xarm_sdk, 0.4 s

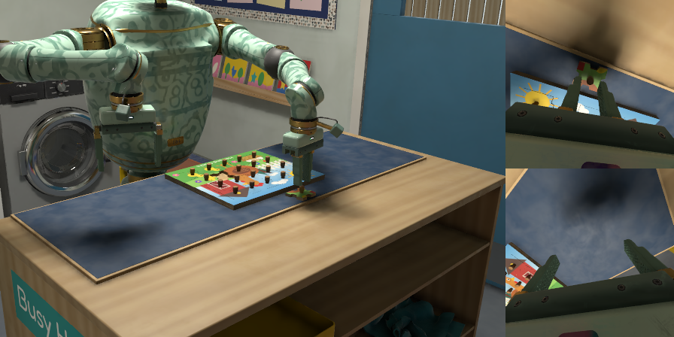R 482 -367 140, 0 0 -100, -42 -91 0, 110. L 638 25 54, 4 1 -100, 13 -99 0, 29. Base. Camera 1514 -1017 560, -67 66 -34, 70 72 3
right.set_servo_cartesian([481.7, -367.3, 139.8, -179.9, 0.2, -24.7])
right.set_gripper_position(849)
left.set_servo_cartesian([637.6, 24.7, 54.2, -179.9, -2.1, 7.4])
left.set_gripper_position(221)
base.move(0.0, 0.0, 0.0)

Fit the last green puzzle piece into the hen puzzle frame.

right.set_servo_cartesian([481.8, -367.3, 139.6, -180.0, 0.2, -24.7])
left.set_servo_cartesian([638.4, 25.0, 32.7, -179.9, -2.1, 7.4])
base.move(0.0, -0.1, 0.0)
